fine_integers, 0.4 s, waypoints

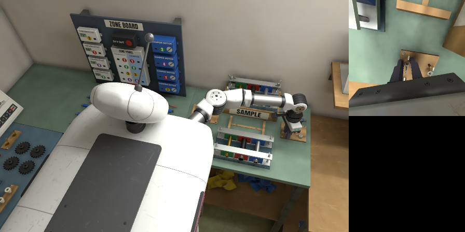R 677 -491 871, 0 0 -100, 92 39 0, 20. Base. Camera -246 -286 2034, 60 24 -76, 29 -95 -8
67706,-49066,87133,-17366,-26166,8,1991,0,0,0

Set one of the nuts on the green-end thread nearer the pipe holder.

67707,-49065,88028,-17362,-26174,20,37,-2,2,0
